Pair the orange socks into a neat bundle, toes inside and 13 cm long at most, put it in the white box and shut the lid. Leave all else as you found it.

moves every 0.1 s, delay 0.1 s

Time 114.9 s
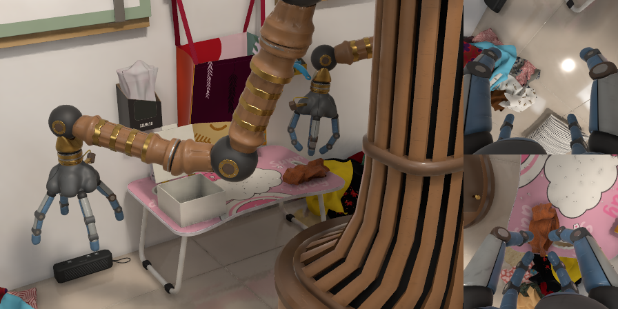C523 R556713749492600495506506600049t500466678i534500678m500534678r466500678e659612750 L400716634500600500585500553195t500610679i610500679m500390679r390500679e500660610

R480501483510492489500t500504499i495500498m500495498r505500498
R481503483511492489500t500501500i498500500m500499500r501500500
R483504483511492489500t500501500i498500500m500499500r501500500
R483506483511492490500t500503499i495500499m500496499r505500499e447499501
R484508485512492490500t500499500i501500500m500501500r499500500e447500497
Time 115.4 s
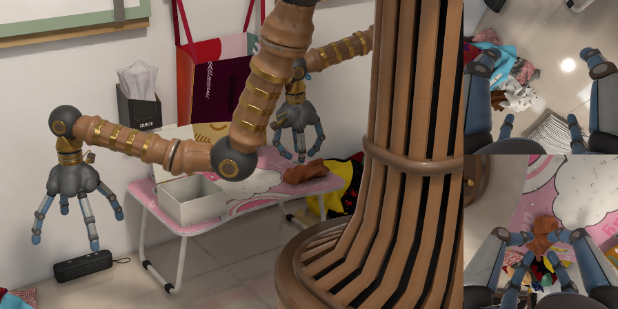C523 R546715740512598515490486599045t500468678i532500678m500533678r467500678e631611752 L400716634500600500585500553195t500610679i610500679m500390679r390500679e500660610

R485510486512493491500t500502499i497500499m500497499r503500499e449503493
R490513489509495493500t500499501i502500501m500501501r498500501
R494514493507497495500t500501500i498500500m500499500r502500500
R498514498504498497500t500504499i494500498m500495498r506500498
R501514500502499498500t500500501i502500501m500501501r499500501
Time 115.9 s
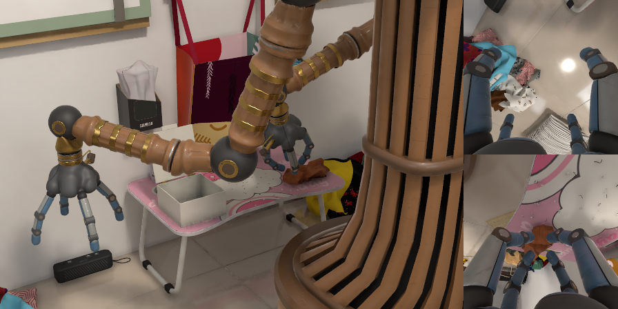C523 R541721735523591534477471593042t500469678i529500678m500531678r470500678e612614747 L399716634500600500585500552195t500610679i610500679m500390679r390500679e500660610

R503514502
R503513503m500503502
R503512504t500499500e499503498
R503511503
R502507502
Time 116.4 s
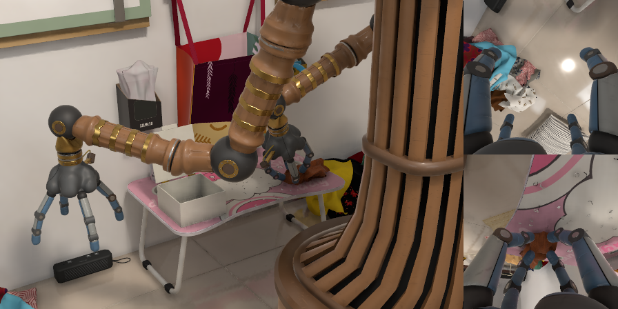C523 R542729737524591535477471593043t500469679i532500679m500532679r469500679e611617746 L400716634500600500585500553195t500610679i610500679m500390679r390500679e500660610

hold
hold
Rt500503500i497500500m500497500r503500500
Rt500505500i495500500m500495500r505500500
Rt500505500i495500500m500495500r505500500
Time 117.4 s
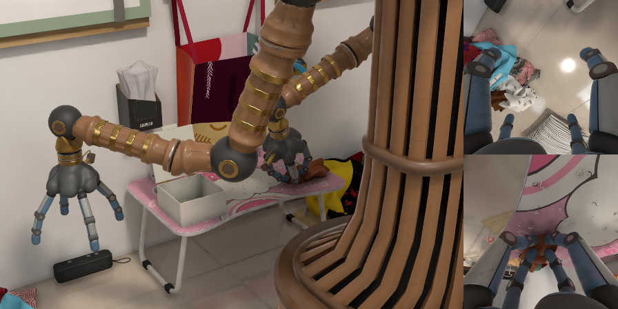C523 R542730737524591535477471593023t500479679i521500679m500522679r478500679e612617745 L399716634500600500585500553195t500610679i610500679m500390679r390500679e499660610

Rt500505500i494500500m500494500r506500500
Rt500505500i493500499m500494499r506500499
Rt500505500i493500499m500493499r506500499
Rt500505500i494500500m500494500r506500500
Rt500505500i494500500m500495500r505500500
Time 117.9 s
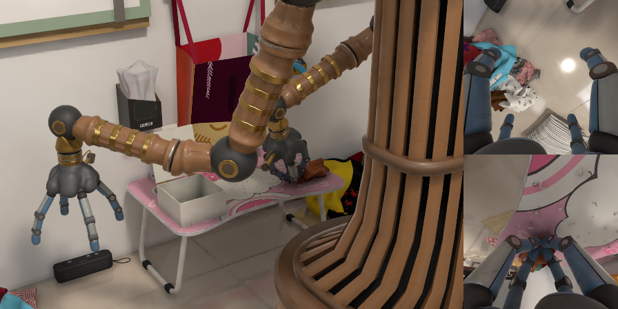C523 R542730737524591535477471593007t500487679i513500680m500514680r486499679e612617745 L399716634500600500585500553195t500610679i610500679m500390679r390500679e500660610

Rt500506499i494500499m500493499r506501499
Rt500506499i491500500m500491499r508501498
Rt500507499i491500500m499490500r509501500
Rt500507499i491499498m499496497r510501500
Rt500509499m499494496r512501498
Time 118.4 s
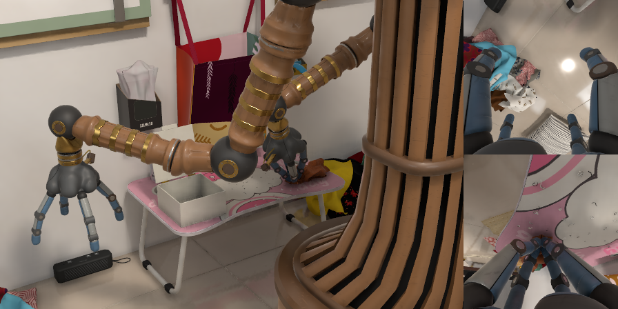C523 R542730737524591535477471593004t500489682i511500684m501513684r487499683e612617745 L399716634500600500585500553195t500610679i610500679m500390679r390500679e500660610

Rt500509495i486500494m500485494r514501493
Rt500512492i481499491m500479492r519500490
Rt500514491i477499489m500476490r522500489
R500499500m501477489
hold
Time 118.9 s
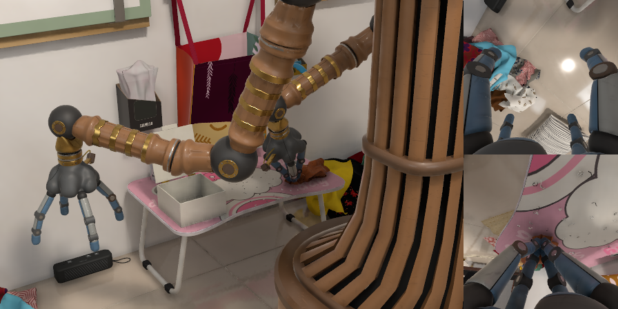C523 R542730737524591535477471593000t500490682i510500684m499510684r489499684e612617745 L400716634500600500585500553195t500610679i610500679m500390679r390500679e500660610

Ri478500489
Rr522501489
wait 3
R501499500
hold
hold
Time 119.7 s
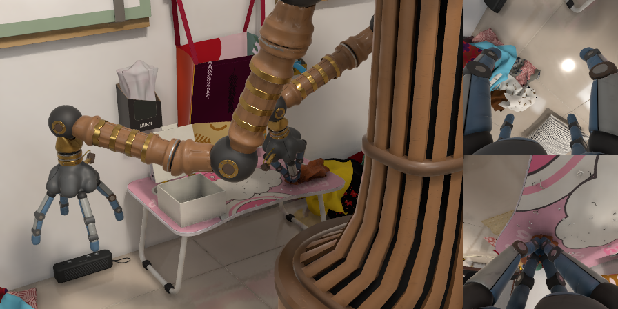C523 R542730737524591535477471593000t500489682i510499684m499509683r490499684e612617746 L400716634500600500585500553195t500610679i610500679m500390679r390500679e500660610

R500499499
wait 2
R501499500
hold
R501498500
R501494501498501502500
R502490503496502504500
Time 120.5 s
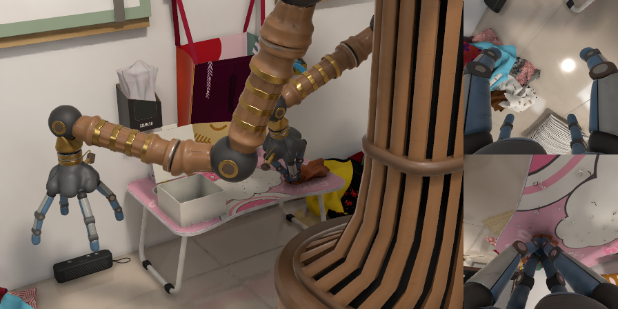C523 R542729737523591534477471593000t500489682i510499684m499509683r490499684e613616746 L399716634500600500585500553195t500610679i610500679m500390679r390500679e500660610

R503487505493502506500
R504486505491503508500
R506487507489504509500e536494508
R507491508488504510500e539495506
R507493509487505511500e541499502
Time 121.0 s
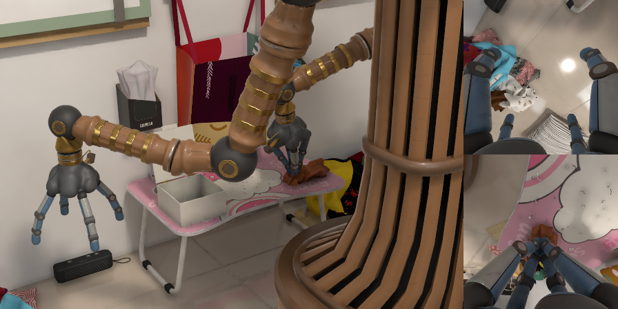C523 R544723739512598518485484598000t500489682i510499684m499509683r490499684e631613751 L400716634500600500585500553195t500610679i610500679m500390679r390500679e499660610

R507494509486506511500t500505497i494501497m501495497r506501496e540502499
R508495509486505511500i496501495m501497496r505501495
R509496509487505511500
R509497509487506511500r506501495
R509498509488506512500t500505497i493499495m500494495r507501495
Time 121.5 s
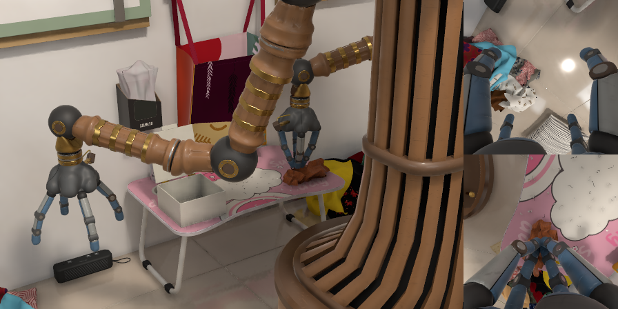C523 R547721743495600495495505600001t500490681i512501683m500511683r488500683e648615750 L400716634500600500585500553195t500610679i610500679m500390679r390500679e499660610

R510500509489506513500
R510501510490506513500i492498496r508500496e532511483
R510502510490506513500t500505497i491498495m500491495r509500495e528511482
R510503509490506513500
R510504509490506514500i491499495
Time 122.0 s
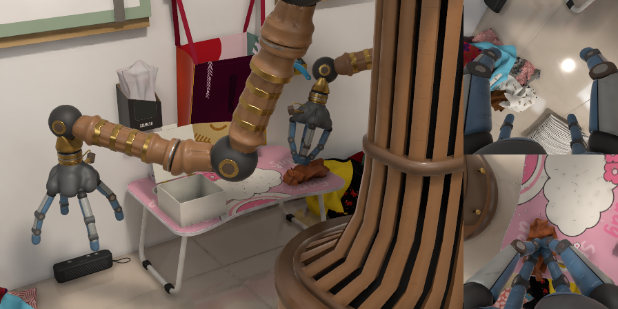C523 R551721748469592475503528596001t500491680i512501681m499511681r488501682e669622739 L400716634500600500585500553195t500610679i610500679m500390679r390500679e499660610

R510505508491505514500t500505497i491499495m500491495r510500495
R510505508492505513500m500490495
R509505507493505511500t500508496i485499496m500485496r515500496
R507504505495504508500t500511495i479499493m500480493r520500493
R504502503497503506500t500513494i478499491m500478491r522500491
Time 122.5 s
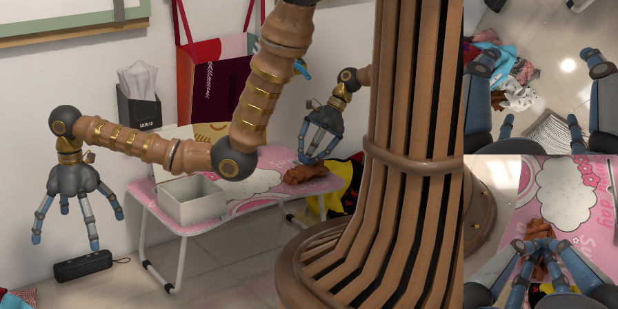C523 R555723753447577465504544590001t500491680i511501683m499511683r488501683e677632727 L400716634500600500585500553195t500610679i610500679m500390679r390500679e499660610

R502501501i478499489m501478489
Rt500514493i478499489m501478489r522500489
Rm501478489
hold
hold
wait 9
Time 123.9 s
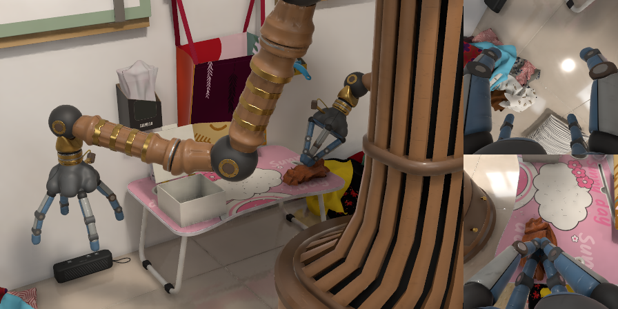C523 R556723753443574465504545589000t500490682i510500684m499509683r489499684e678633725 L400716634500600500585500553195t500610679i610500679m500390679r390500679e499660610

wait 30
R498496498502499498500t500514492e499493509
R496492495505497495500t500507494i486500493m501487493r514501492
R493489492508496492500t500493498i502500496m501503496r496501498
R491488490510495489500t500488498i507500494m501507494r491501494
R489489488511494488500t500487500i508500494m501508494r487501497
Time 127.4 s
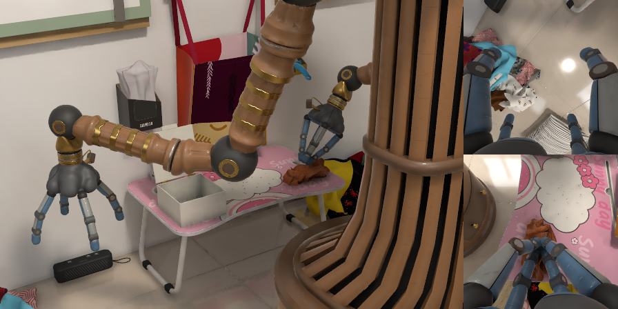C523 R553720750454584471504535594008t500484679i512500681m499512680r487499681e677626733 L400716634500600500585500553195t500610679i610500679m500390679r390500679e499660610

R488493487511494488500t500491500i516500501m501513499r485501500
R487496485510493489500i511500501m500511501r492500500
R487497485509492488500t500499499e468486524
R486497484509492488500e462486523
R485498483508492488500
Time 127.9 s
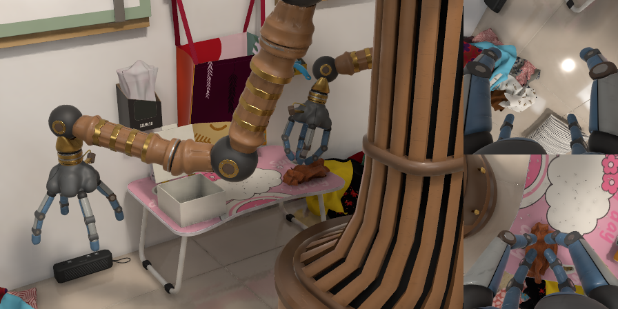C523 R547718743477596483496516599029t500476679i525500679m500524679r475500679e662617745 L400716634500600500585500553195t500610679i610500679m500390679r390500679e499660610

R486498483508492488500
R486500483508491488500
R487506484508492490500
R488513486508493492500
R492518491506495495500e471503500
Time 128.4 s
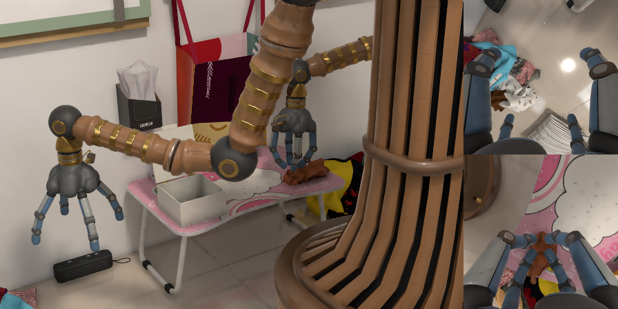C523 R541721734498600497483503598030t500476679i525500679m500525679r475500679e639615750 L400716634500600500585500552195t500610679i610500679m500390679r390500679e500660610

R496519495503498498500e483505497
R499517498501499500500
R501516499
R501515500
R500513499
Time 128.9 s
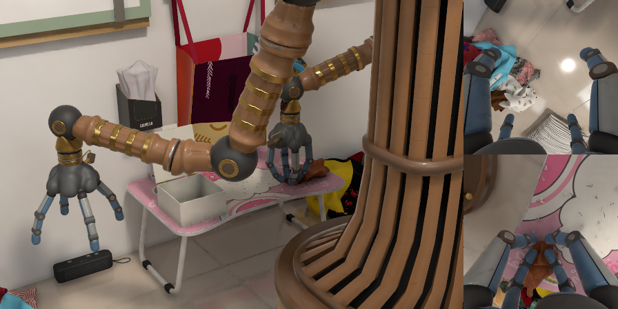C523 R540731733500600499480501598030t500476679i525500679m500525679r475500679e634619748 L400716634500600500585500553195t500610679i610500679m500390679r390500679e500660610

R496508495
R493502490
R492500488e489502499
R491500487
R490500487
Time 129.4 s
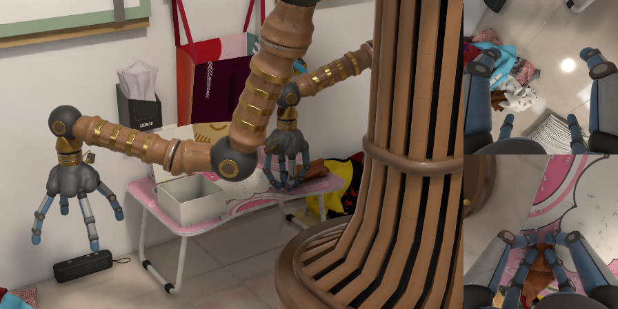C523 R536733729500600500480500598029t500476679i525500679m500524678r476500679e630621746 L400716634500600500585500553195t500610679i610500679m500390679r390500679e500660610

R490500487
R491500487m501501501
R493499488
R496493493
R499487498t500497500i503500500m500503501r496500501
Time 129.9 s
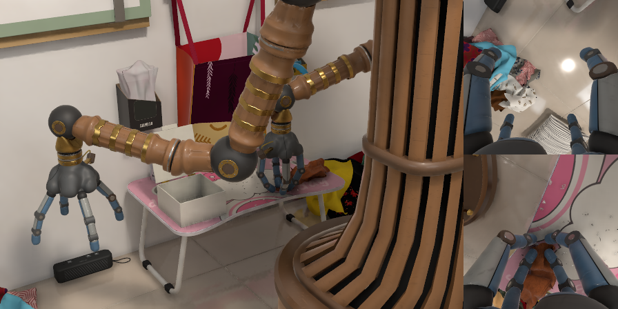C523 R532732723500600500480500598030t500475679i525500679m500525679r475500679e626622745 L399716634500600500585500553195t500610679i610500679m500390679r390500679e499660610

R502481503m500503500r496500500e502490507
R503479504r497500500e504488509
R504481506m500501499r499500500
R505485507
R504492505
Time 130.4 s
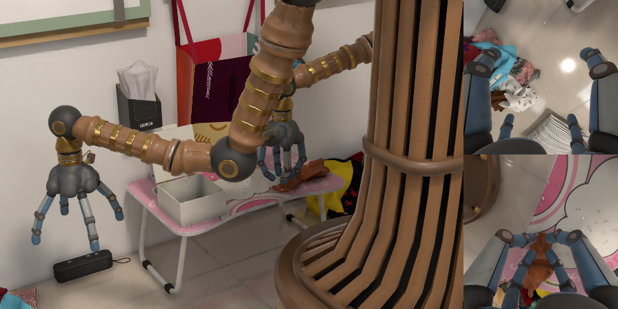C523 R534723725500600500481500598035t500473679i528500679m500528679r472500679e630617748 L400716634500600500585500553195t500610679i610500679m500390679r390500679e499660610

hold
hold
R500499500
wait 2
R503507501
R504515501
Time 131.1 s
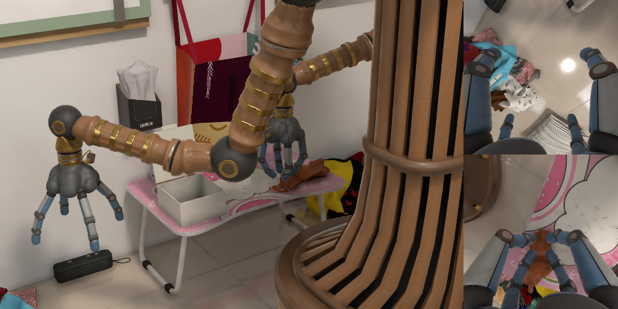C523 R534722726500600499480500598036t500473679i528500679m500528679r472500679e630617749 L399716634500600500585500553195t500610679i610500679m500390679r390500679e499660610

R504518501
R502517500e496506495
R500516500e495505496
R500514500501500500500
R501508499
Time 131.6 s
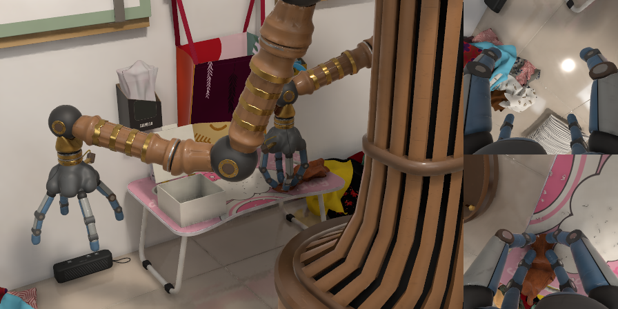C523 R535732726500600499481501598036t500473679i528500679m500528679r472500679e629621746 L400716634500600500585500553195t500610679i610500679m500390679r390500679e500660610

hold
hold
Rt500503500i497500500m500498500r503500500
Rt500505500i495500500m500496500r505500500
Rt500505500i495500500r505500500
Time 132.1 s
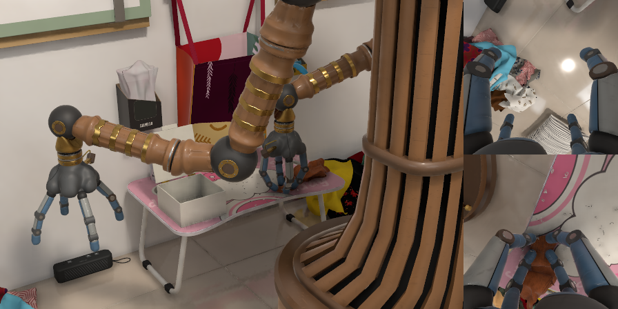C523 R535733726500600500481500598031t500475679i526500679m500526679r474500679e629622745 L400716634500600500585500553195t500610679i610500679m500390679r390500679e499660610

Rt500505500i494500500m500496500r506500500
Rt500505500i494500500m500496500r506500500
Rt500505500i494500500m500496500r506500500
Rt500505500i494500500m500495500r506500500
Rt500505500i494500500m500495500r506500500
